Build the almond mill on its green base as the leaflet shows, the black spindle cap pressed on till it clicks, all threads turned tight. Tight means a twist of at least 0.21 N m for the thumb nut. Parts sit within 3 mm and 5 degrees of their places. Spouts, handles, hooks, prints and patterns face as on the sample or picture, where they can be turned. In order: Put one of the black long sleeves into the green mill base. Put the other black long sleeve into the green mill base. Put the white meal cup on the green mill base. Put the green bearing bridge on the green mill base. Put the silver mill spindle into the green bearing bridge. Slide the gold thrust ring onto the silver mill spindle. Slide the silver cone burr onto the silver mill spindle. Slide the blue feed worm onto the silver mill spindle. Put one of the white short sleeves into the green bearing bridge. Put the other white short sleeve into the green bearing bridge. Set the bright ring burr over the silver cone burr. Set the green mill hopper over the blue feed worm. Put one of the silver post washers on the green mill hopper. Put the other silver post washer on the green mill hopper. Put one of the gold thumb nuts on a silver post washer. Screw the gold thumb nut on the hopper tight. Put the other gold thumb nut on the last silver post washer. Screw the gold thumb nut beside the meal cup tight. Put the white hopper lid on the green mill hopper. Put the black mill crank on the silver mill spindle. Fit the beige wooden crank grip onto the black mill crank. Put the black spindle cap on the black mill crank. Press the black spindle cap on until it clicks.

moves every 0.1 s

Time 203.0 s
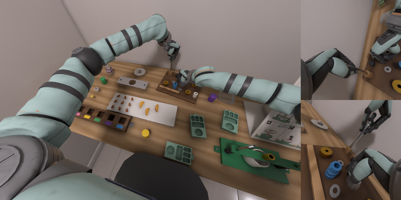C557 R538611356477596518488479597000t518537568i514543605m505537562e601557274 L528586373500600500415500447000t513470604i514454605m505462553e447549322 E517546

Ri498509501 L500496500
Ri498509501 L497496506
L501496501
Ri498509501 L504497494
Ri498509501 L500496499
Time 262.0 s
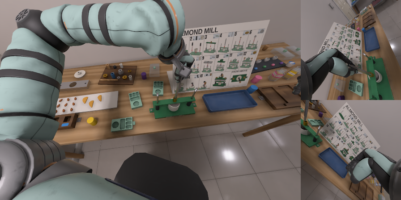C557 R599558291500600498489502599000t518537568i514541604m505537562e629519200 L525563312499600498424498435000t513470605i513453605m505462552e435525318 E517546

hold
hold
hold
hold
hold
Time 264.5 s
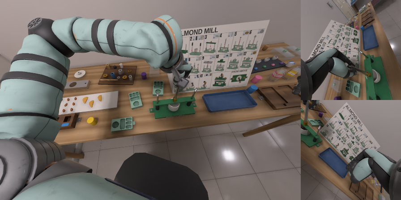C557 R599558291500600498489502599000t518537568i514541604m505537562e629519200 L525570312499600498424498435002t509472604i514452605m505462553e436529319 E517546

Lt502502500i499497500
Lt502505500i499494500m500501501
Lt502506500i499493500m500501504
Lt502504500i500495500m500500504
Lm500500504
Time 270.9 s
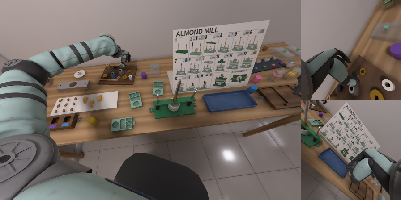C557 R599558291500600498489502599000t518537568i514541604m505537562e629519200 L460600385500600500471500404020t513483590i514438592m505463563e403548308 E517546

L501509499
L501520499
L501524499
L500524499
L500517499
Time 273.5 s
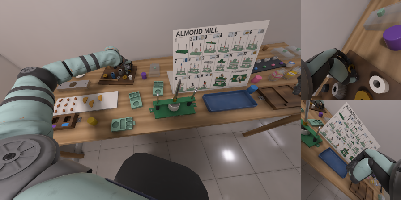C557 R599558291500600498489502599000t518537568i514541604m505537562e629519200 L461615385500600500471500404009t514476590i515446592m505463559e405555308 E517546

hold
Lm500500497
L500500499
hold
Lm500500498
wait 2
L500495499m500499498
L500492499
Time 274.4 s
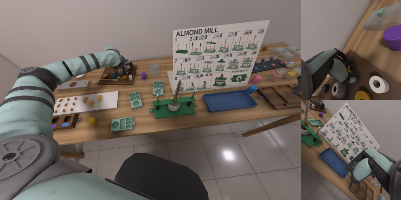C557 R599558291500600498489502599000t518537568i514541604m505537562e629519200 L461614384500600500471500404009t514476590i515446592m506463554e405555308 E517546

L499489499
L499487499
L500479499
L500469498
L502460496
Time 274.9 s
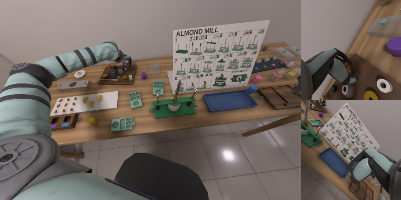C557 R599558291500600498489502599000t518537568i514541604m505537562e629519200 L461604384500600500471500404010t514476590i515446592m506462553e404550308 E517546

L505454493500499500500
L514457484
L522465475500499500500
L527473469500498500500
L530479465
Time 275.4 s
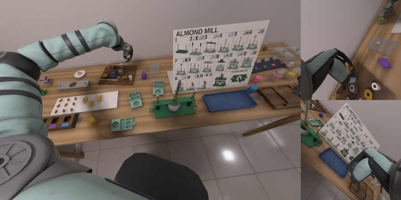C557 R599558291500600498489502599000t518537568i514541604m505537562e629519200 L470584374500600501473501404010t514476590i515446592m506462553e403541308 E517546

L532482464499498500500
L532482464499498500500
L532481464500498500500
L532481464
L531481464499499500500
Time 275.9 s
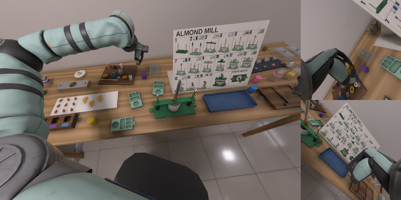C557 R599558291500600498489502599000t518537568i514541604m505537562e629519200 L488574355500600501477501403010t514476590i515446592m506462553e410535311 E517546

L531481464499498500500
L531481464499498500500
L532481464500498500500
L531481464
L531481465499498500500
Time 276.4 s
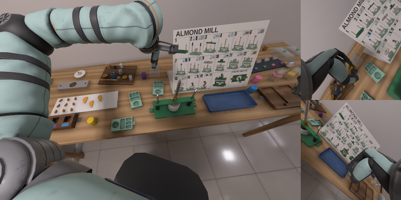C557 R599558291500600498489502599000t518537568i514541604m505537562e629519200 L506565335499600501480501402010t514476590i515446592m506462553e426524316 E517546

L531481465499498499500
L530481465500498499500
L529482466
L526484469499499500500
L518492478
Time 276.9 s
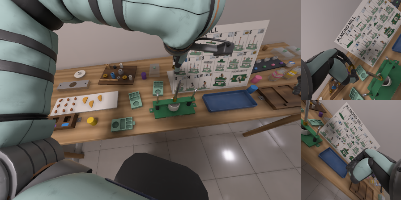C557 R599558291500600498489502599000t518537568i514541604m505537562e629519200 L523555316499600500484500401010t514476590i515446592m506462553e446508313 E517546

L510499487
L503500494500500499500
L500499498
hold
hold
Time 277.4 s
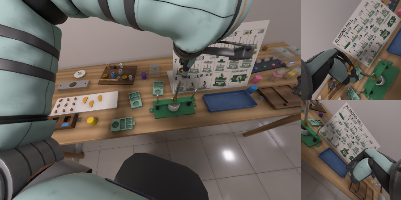C557 R599558291500600498489502599000t518537568i514541604m505537562e629519200 L526556313500600500484500401010t514476590i515446592m506462553e451507312 E517546

hold
hold
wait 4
L498499499
L497499499
hold
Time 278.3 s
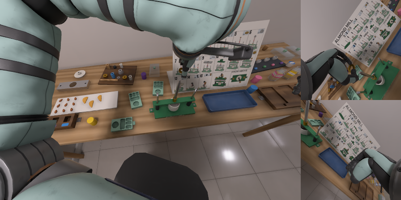C557 R599558291500600498489502599000t518537568i514541604m505537562e629519200 L525556313500600500484500401010t514476590i515446592m506462553e450507313 E517546

hold
hold
L498507498
L498516498
L498517498
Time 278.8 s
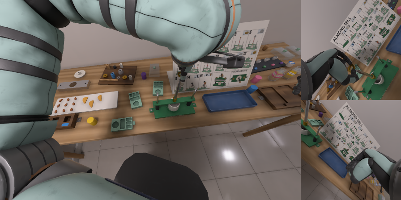C557 R599558291500600498489502599000t518537568i514541604m505537562e629519200 L525561313500600500484500401010t514476590i515446592m506462553e450508313 E517546

L499514499
L499507499
hold
hold
hold
L498500500
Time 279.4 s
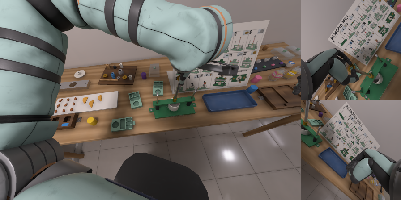C557 R599558291500600498489502599000t518537568i514541604m505537562e629519200 L525564313500600500484500401010t514476590i515446592m506462553e451510314 E517546

L498502500
L499503500
L499504499
L498504499
L498504499
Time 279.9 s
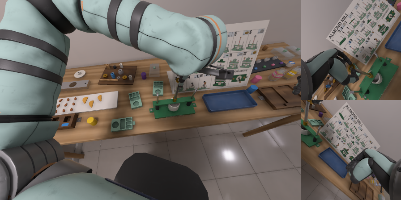C557 R599558291500600498489502599000t518537568i514541604m505537562e629519200 L525567313500600500484500401010t514476590i515446592m506462553e451512315 E517546

L499502499t501496499
L499500499
hold
hold
L498499499500500496500t501493497i501506497
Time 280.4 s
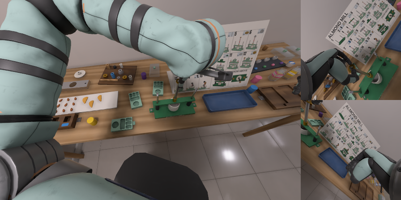C557 R599558291500600498489502599000t518537568i514541604m505537562e629519200 L525567313501600500484500401010t515477591i515447592m506462553e451512315 E517546

L498499499499500492500t501488494i502511494m500501501e489513506
L497500500498500489500t502482490i503517490
L497501500497500486500t502481490
L497501500498500484500i503518490
L497502499498500484500m500499499
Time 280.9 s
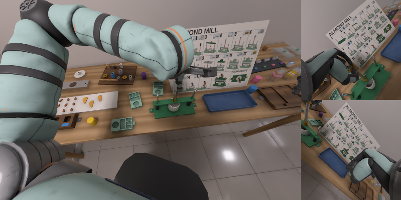C557 R599558291500600498489502599000t518537568i514541604m505537562e629519200 L525568313526597496484500401009t515477591i516447592m506463554e442521318 E517546

L498507499497500486500
L498513499498500489500
L498522500499500494500
L499529499
L499531499
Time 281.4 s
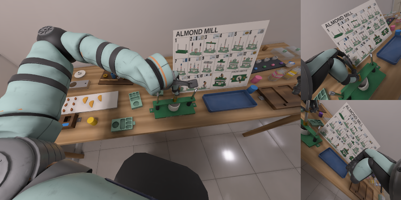C557 R599558291500600498489502599000t518537568i514541604m505537562e629519200 L525580313538592493484500401009t516477591i516447592m506462553e436534320 E517546

L499530499
L499527499
L499522499
L498515499
L499509499t501485492i502514492
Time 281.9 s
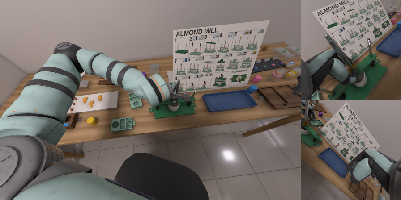C557 R599558291500600498489502599000t518537568i514541604m505537562e629519200 L525593313538592494484500401009t516477591i516448592m506462553e436544321 E517546

L499504499t500495498i500505498
Lt500501500i500499500
Lt499502500i499498500
Lt500503500i500497500
L499499500t499503500i499497500
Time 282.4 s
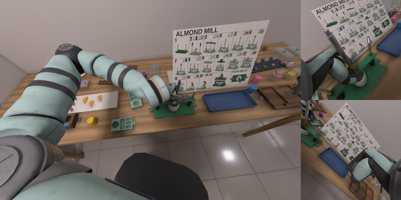C557 R599558291500600498489502599000t518537568i514541604m505537562e629519200 L525593313538592493484500401012t516479591i516445592m506462553e436545321 E517546

Lt499506501i499493500m500500501
Lt499504500m500501504
Lt499502500i499495500m500500505
Lt499500499m500500505
Lm500500505
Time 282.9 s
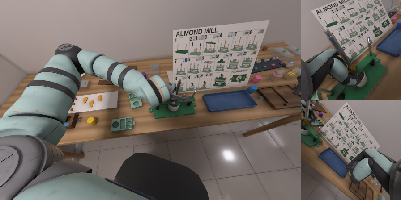C557 R599558291500600498489502599000t518537568i514541604m505537562e629519200 L525593313538592494484500401020t514483591i514439592m506462558e436545321 E517546

Lm500501504
Lm500501504
hold
hold
L494491500
L490483501
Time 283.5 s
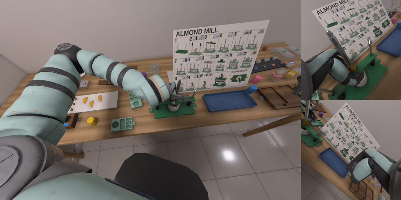C557 R599558291500600498489502599000t518537568i514541604m505537562e629519200 L524592313538592494484500401019t514483591i514439592m506463563e435544321 E517546

L486477501
L485474501
L487477500
L491482500
L495490500
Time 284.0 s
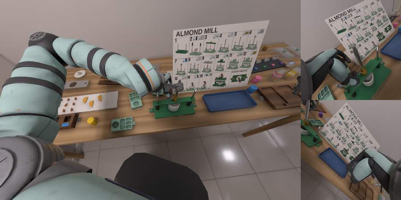C557 R599558291500600498489502599000t518537568i514541604m505537562e629519200 L518580314538592494484500401019t514483590i514439592m506463563e428535319 E517546

hold
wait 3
Lt500500501i499499501
Lt500504507i500494508m499499510
Lt501514513i501483513m498488529
Lt501523512i505476511m499469540
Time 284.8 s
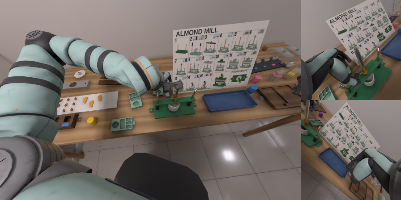C557 R599558291500600498489502599000t518537568i514541604m505537562e629519200 L518580314538592494484500401034t515490600i514427603m504460581e427535319 E517546

Lt499523506i504481505m501451532
Li505492501m501461516
Li503496499m502473503
Lt499503499m501488499
hold
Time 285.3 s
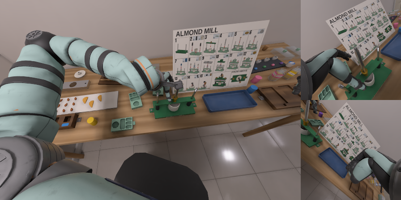C557 R599558291500600498489502599000t518537568i514541604m505537562e629519200 L518580314538592494484500401081t513510603i520411604m506412605e427535319 E517546

hold
L497487500500499500500
L494475504500498500500t500491502i500503501m500503500
L483474514500495502500t500485501i500508501m500509500
L472478524499491504500t500484501i500511501m500513500
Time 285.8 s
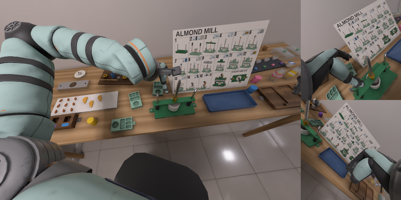C557 R599558291500600498489502599000t518537568i514541604m505537562e629519200 L513571319536593495490499401072t513500604i520416606m506416605e423529317 E517546

L466487530499489505500t500494500i500512500m500513500
L463495534499488506500t500495500i500510500m500507500
L461498535499487507500t500491500i500503500m500503500
L461498536499487507500t500497500i500501500m500502500
L462499535499487506500t500495500i500503500m500503500
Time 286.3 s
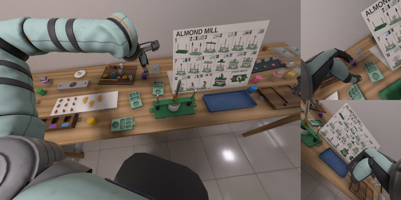C557 R599558291500600498489502599000t518537568i514541604m505537562e629519200 L492569338526597500514496401052t513491604i520426605m506426605e410525309 E517546

L462499534499487506500t500503500i500502500
L462498535500487507500i500502500
L462499535500487507500
L462499535499487506500
L462499536499487506500
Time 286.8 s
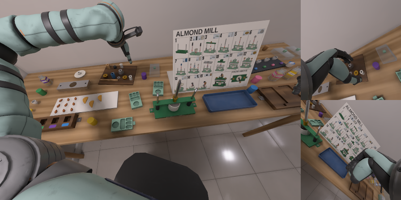C557 R599558291500600498489502599000t518537568i514541604m505537562e629519200 L471569359514599502538497408052t513493604i520428605m506428605e404525306 E517546

L463499535500487507500
L463499535500487507500
L463502535500487506500
L465508533500488506500
L471521528500490506500
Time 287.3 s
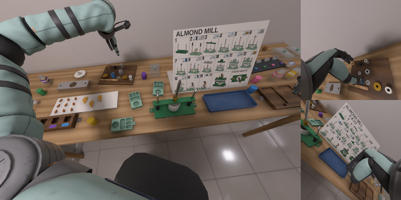C557 R599558291500600498489502599000t518537568i514541604m505537562e629519200 L450572378502600502559500419052t513493604i520428605m506428605e406527307 E517546

L479535521500492504500
L489543511
L497544503501499501500
L500534499
L501523498
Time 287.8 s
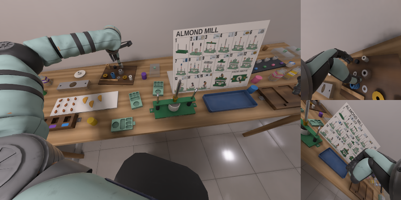C557 R599558291500600498489502599000t518537568i514541604m505537562e629519200 L446594382499600502564502423052t513493604i520428605m506428605e408537310 E517546

L500511498
L500502499
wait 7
L500498499
hold
hold
L500509499
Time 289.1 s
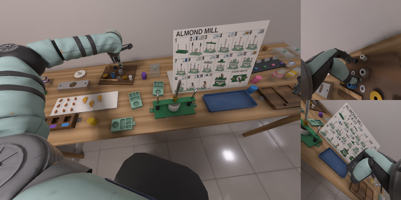C557 R599558291500600498489502599000t518537568i514541604m505537562e629519200 L446596382499600502564502423052t513493604i520428605m506428605e408539311 E517546

L500521499500500501500
L500527499
L499527499t500497500i500502500m500503500
L499521499t500495500i500504500m500505500
L499514499t500495500i500504500
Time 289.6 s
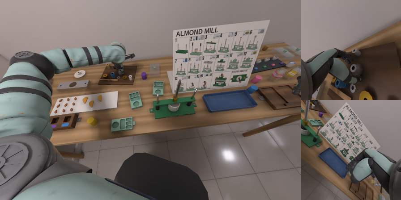C557 R599558291500600498489502599000t518537568i514541604m505537562e629519200 L446609382498600502564503423049t513491604i520430605m506430605e410545312 E517546

L500506499t500497500i500501500m500501500
L500500498500501500500t501487498i500506499m500505499
Lt500496500i500505500m500505500
Lt500492500i500510500m500510500
L499499500t499501500i500501500m500500501
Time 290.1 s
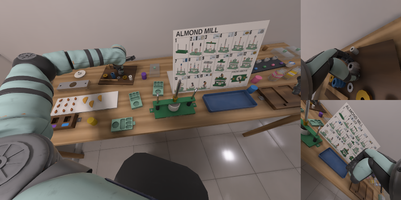C557 R599558291500600498489502599000t518537568i514541604m505537562e629519200 L446611382498600502563503422034t513483604i520436605m506437605e410546312 E517546

Lt501488498i500505499m500503499
Lt502475493i499509498m499508497
L500499499t503469490i499513497m499512496
Lt503472490i498514497m499512496
Lt503470489i498518496m500515495
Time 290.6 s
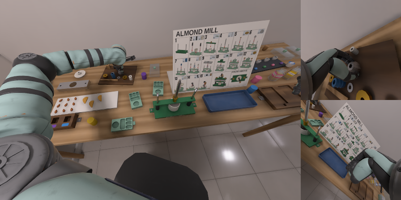C557 R599558291500600498489502599000t518537568i514541604m505537562e629519200 L446611382498600502563503422030t513480604i520437605m505438605e410546312 E517546

hold
Lm500515495
Lt503473490i498516496m500513496
L499498499t502478493i499513497m500510497
L499492499
L500483499
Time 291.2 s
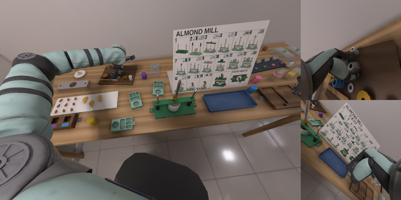C557 R599558291500600498489502599000t518537568i514541604m505537562e629519200 L446610382498600502563503422030t513480604i521437605m505438605e410546312 E517546

L500472499i498513497
L501463498
L506457493500502500500t503475492i498514497m500512497e499478498
L513455487500505500500t503472490i498516496m500513496
L523463479500510500500t504469488i498518495m499515495
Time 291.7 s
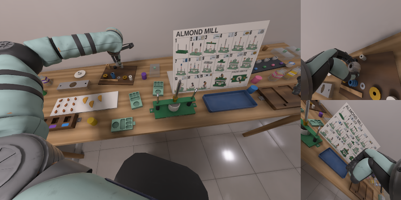C557 R599558291500600498489502599000t518537568i514541604m505537562e629519200 L449591380498600502560503420030t513480604i521438605m506438605e408536310 E517546

L532474472500514500500
L536480468500515500500
L537481467499516500500m500514495
L537481467499516500500
L537481466500516500500
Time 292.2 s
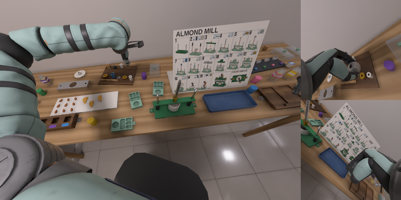C557 R599558291500600498489502599000t518537568i514541604m505537562e629519200 L468579363499600503535503406030t513480604i521438605m505439605e408530309 E517546

L537482466500516500500
L537482467499516500500
L538482467499516500500
L538482467499516500500
L538481466499516499500
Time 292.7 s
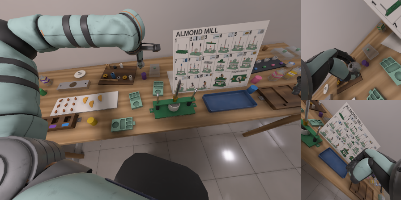C557 R599558291500600498489502599000t518537568i514541604m505537562e629519200 L489570345499600503505503400030t513480604i521438605m505439605e415525312 E517546

L537481466500516499500
L537482467500516500500
L537482467499516500500
L536481467499516500500
L536481467500516499500
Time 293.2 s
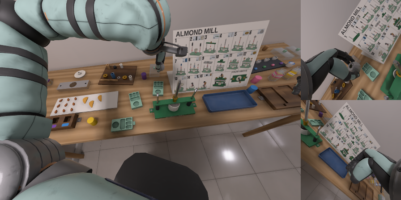C557 R599558291500600498489502599000t518537568i514541604m505537562e629519200 L510560327500600503475503403030t513480604i521438605m505439605e429518315 E517546

L534482469500515499500
L531485471499514500500
L522492479499510500500
L513498487500506499500
L505500494
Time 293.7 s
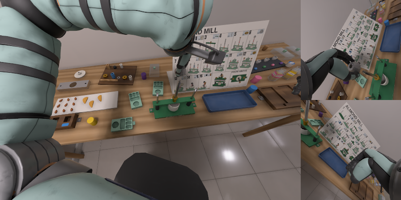C557 R599558291500600498489502599000t518537568i514541604m505537562e629519200 L524555314500600503454503411030t513480604i521438605m505439605e442515316 E517546

hold
hold
hold
hold
Lt505469487i497518495
hold
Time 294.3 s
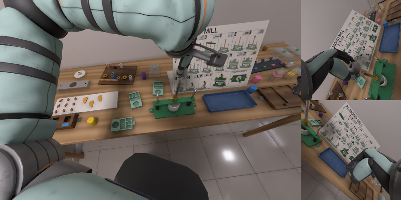C557 R599558291500600498489502599000t518537568i514541604m505537562e629519200 L525556314501600503454503411030t513480604i520438605m505439605e442515316 E517546

hold
hold
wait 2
L498498499
hold
hold
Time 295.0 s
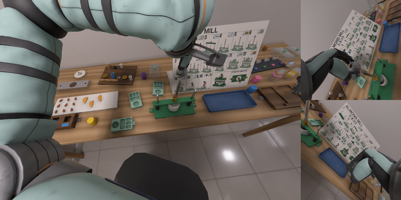C557 R599558291500600498489502599000t518537568i514541604m505537562e629519200 L525556314501600503454503411029t515480604i520437605m505439605e442515316 E517546

hold
L498500499t502469488
L498502498
L498502497
L498503497
L498503497500501500500
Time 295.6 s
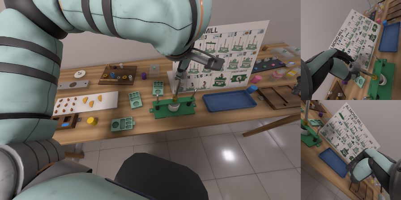C557 R599558291500600498489502599000t518537568i514541604m505537562e629519200 L524557313501600503454503411029t515480604i520437605m505439605e442515316 E517546

L498503497
L498503497
L498503497
L498503497t501469487
L498503497
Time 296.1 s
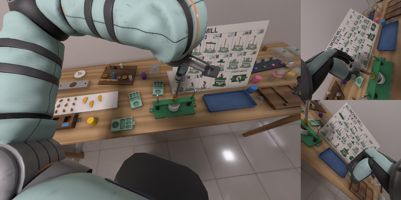C557 R599558291500600498489502599000t518537568i514541604m505537562e629519200 L524560312501600503453503412029t514480604i520437605m505439605e442517317 E517546

L499503498
L499503499
L498504499
L498504499
L499503499e500508503
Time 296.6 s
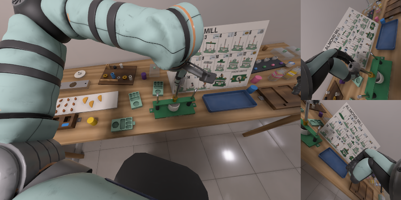C557 R599558291500600498489502599000t518537568i514541604m505537562e629519200 L524563312501600503453503412029t513480604i520438605m505439605e442518317 E517546

L499503499
L499503499
L499503499
L499503499
L498498500
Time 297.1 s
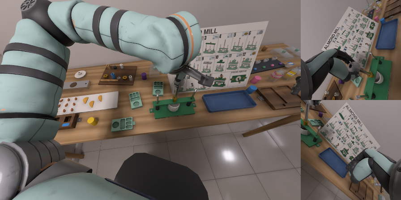C556 R599559291500600498489502599000t518537568i514541604m505537562e629519201 L524565312501600503453503412029t512480604i520438605m505438605e443520318 E517546

L498498500
hold
hold
hold
hold
